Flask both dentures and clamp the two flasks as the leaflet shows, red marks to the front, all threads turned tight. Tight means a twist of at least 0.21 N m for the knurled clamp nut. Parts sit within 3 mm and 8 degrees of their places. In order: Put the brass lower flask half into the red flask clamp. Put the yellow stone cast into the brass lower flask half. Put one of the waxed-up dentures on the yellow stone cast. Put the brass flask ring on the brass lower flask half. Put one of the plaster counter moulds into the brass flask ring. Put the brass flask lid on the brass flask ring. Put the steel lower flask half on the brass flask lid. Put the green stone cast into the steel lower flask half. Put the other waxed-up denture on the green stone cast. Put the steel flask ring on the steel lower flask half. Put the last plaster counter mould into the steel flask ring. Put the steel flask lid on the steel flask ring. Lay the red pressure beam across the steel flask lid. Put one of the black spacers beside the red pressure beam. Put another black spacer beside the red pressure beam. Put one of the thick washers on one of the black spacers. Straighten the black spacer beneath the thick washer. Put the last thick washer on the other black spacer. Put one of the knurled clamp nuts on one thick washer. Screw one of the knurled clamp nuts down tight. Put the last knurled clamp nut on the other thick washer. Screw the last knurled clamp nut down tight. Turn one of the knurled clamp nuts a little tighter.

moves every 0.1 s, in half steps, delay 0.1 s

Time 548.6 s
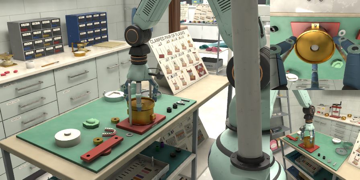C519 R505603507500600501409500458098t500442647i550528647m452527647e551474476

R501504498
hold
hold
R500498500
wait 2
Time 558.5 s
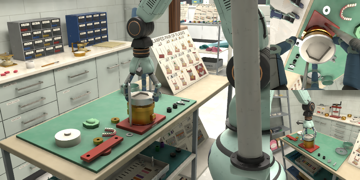C519 R507596506500600500418500558096t500442647i549527647m453526647e556471472

R498504499
R500506500
R502506501
R500506500
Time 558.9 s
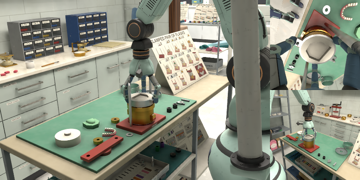C519 R507598506500600501418500558096t500442647i549527647m453526647e555471473

R500506500
R500506500
R500506500i465485493m534485492
R500506500
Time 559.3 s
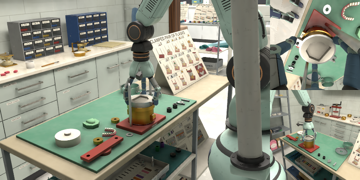C519 R507600506500600500418500558096t500442647i549528647m453526647e554472474

hold
R500498500
hold
R500498500
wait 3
R500500500t500519499i469486497m530486496
Rt500513501i479491499m521492499
Rt500499503i493498504m506499504
Rt500483502i508505503m491506503
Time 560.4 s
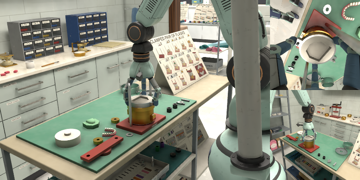C519 R507600506500600501418499558097t500442647i549528647m453527647e554472473

Rt500477499i521512499m477513499
hold
Ri514508496m485508496
Rt500497499i506503498
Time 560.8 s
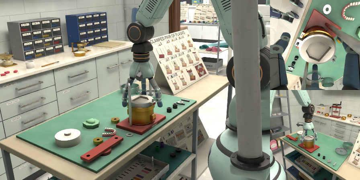C519 R507600506500600501418500558141t500420648i567539648m432539648e554472474

Rt500498499
Rm499501500
R500496500t500506500i493496500m507496500
R500478500t500513500i489494500m511494500
